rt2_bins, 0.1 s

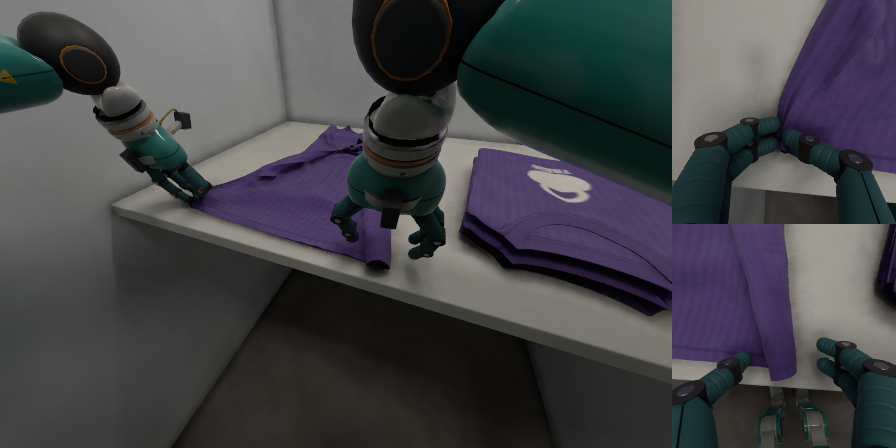R 430 -10 40, 34 -3 -94, -7 -100 1, 68, tips 0 -43 146, 12 41 147, -12 42 147. L 523 353 18, 34 2 -94, -18 -98 -9, 2, tips 0 7 138, 12 -12 142, -12 -13 142. Base. Head 10 38. Camera 193 15 246, 78 14 -62, 17 -99 0

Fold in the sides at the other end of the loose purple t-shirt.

0 128 128 128 128 128 128 117 128 128 128 128 128 128 128 128 128 128 128 127 128 128 128 255 128 131 131 128 126 130 128 126 130 128 128 128 128 128
